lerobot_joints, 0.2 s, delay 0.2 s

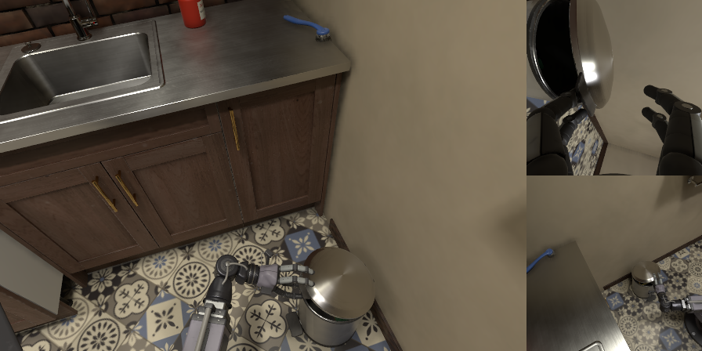R joints -64 4 4 -73 -86 87, 484 345 463, 88 -37 -29, 28 -7 96, 85, tips 18 -51 147, 18 50 146, -18 51 146, -18 -51 146. Torso joints 204. Camera 324 18 1410, 13 64 -76, 96 -29 -7
{"j1.pos": -63.6, "j2.pos": 3.7, "j3.pos": 3.6, "j4.pos": -73.4, "j5.pos": -86.5, "j6.pos": 86.7, "grip.pos": 68, "thumb_x.pos": 18.1, "thumb_y.pos": -51.2, "thumb_z.pos": 146.9, "index_x.pos": 18.4, "index_y.pos": 50.3, "index_z.pos": 146.5, "middle_x.pos": -18.4, "middle_y.pos": 50.8, "middle_z.pos": 146.4, "ring_x.pos": -18.4, "ring_y.pos": -51.2, "ring_z.pos": 146.4, "t1.pos": 203.5}

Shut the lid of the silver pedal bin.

{"j1.pos": -61.0, "j2.pos": 4.2, "j3.pos": 4.2, "j4.pos": -60.2, "j5.pos": -86.8, "j6.pos": 88.1, "grip.pos": 67, "thumb_x.pos": 18.1, "thumb_y.pos": -50.5, "thumb_z.pos": 146.9, "index_x.pos": 18.4, "index_y.pos": 50.1, "index_z.pos": 146.4, "middle_x.pos": -18.4, "middle_y.pos": 50.7, "middle_z.pos": 146.6, "ring_x.pos": -18.4, "ring_y.pos": -50.5, "ring_z.pos": 146.5, "t1.pos": 203.6}
